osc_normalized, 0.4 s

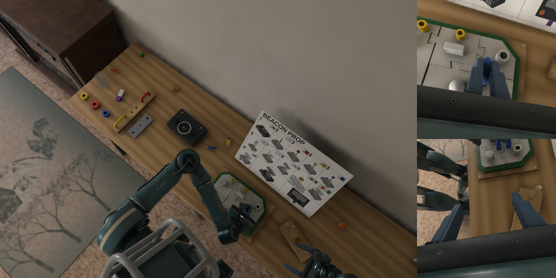R 360 -289 165, -5 70 -71, 100 8 1, 76. L 414 -58 67, 72 2 -69, 2 -100 -1, 11. Base. Camera 150 -78 1324, 30 26 -92, 64 -77 -1

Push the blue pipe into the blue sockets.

[0.000, 0.000, 0.000, 0.000, 0.000, 0.000, -0.38, 0.002, -0.001, -0.044, 0.000, 0.000, 0.000, 1.00, 0.000, 0.000, 0.000]
